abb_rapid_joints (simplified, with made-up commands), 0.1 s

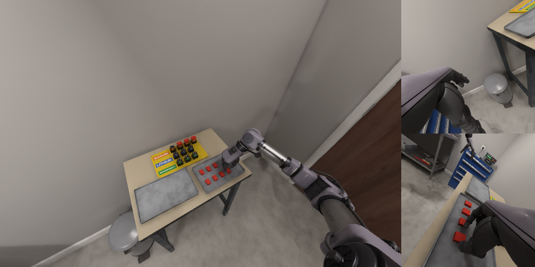R joints 6 55 97 89 -83 -63, 433 -448 43, 0 1 -100, 35 94 1, 16, tips 15 25 124, 22 68 126, 5 44 74, -11 40 66, -27 38 59. L joints -5 12 133 8 -90 8, 414 301 58, 0 0 -100, -100 0 0, 96, tips 15 12 123, 26 -105 124, 5 -106 125, -16 -106 122, -40 -102 103. Torso joints 455. Base. Head -41 45. Camera 221 -54 722, 53 -47 -70, -66 -75 0
T_ROB_R: MoveAbsJ [6.0,55.2,96.7,89.3,-82.7,-63.1], v10, fine, tool0;
T_ROB_R: g_MoveTo 16.3;
T_ROB_R: Set_thumb [15.2,24.5,124.4];
T_ROB_R: Set_index [22.3,68.1,125.8];
T_ROB_R: Set_middle [5.0,43.7,74.2];
T_ROB_R: Set_ring [-11.3,39.9,65.9];
T_ROB_R: Set_little [-27.1,37.9,59.3];
T_ROB_L: MoveAbsJ [-5.2,11.5,132.5,8.5,-89.7,7.8], v10, fine, tool0;
T_ROB_L: g_MoveTo 96.0;
T_ROB_L: Set_thumb [15.0,12.0,123.1];
T_ROB_L: Set_index [25.9,-105.4,124.4];
T_ROB_L: Set_middle [5.0,-106.2,125.3];
T_ROB_L: Set_ring [-16.1,-106.3,121.7];
T_ROB_L: Set_little [-39.7,-102.0,103.2];
Set_torso [455.3];
Set_base [0.0,0.0,0.0];
Set_head [-41.4,44.8];

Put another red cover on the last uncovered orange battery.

T_ROB_R: MoveAbsJ [6.5,53.2,95.0,87.5,-83.3,-64.5], v80, fine, tool0;
T_ROB_R: Set_thumb [15.3,24.6,124.4];
T_ROB_R: Set_index [22.6,68.0,125.8];
T_ROB_R: Set_middle [5.0,43.7,74.3];
T_ROB_R: Set_ring [-11.3,39.9,66.0];
T_ROB_R: Set_little [-27.3,37.9,58.7];
Set_base [-0.1,-0.1,0.0];
